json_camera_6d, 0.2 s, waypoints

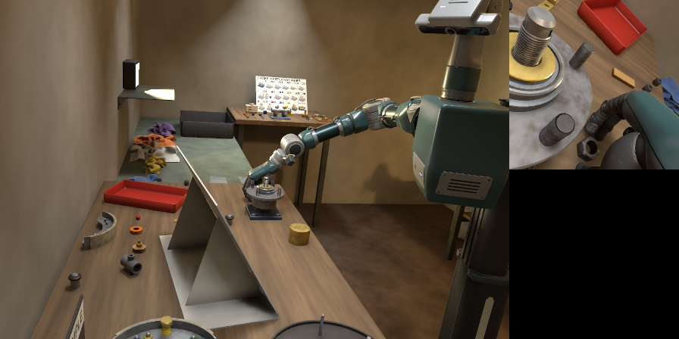R 10 101 1514, -9 95 29, -99 -7 -9, 34, tips 15 22 124, 24 71 125, 6 71 125, -10 40 66, -21 39 59. Base. Camera 555, 8 -95 -29
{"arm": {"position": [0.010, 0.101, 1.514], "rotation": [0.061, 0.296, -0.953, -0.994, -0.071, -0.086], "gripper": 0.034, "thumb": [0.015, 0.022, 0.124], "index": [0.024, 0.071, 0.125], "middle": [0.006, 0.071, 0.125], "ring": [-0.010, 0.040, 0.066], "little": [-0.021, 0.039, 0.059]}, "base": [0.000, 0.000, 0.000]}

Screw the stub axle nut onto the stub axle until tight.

{"arm": {"position": [0.009, 0.101, 1.514], "rotation": [0.061, 0.295, -0.953, -0.994, -0.073, -0.087], "gripper": 0.013, "thumb": [0.015, 0.034, 0.124], "index": [0.024, 0.060, 0.125], "middle": [0.006, 0.059, 0.125], "ring": [-0.010, 0.040, 0.066], "little": [-0.020, 0.039, 0.060]}, "base": [0.000, 0.000, 0.000]}
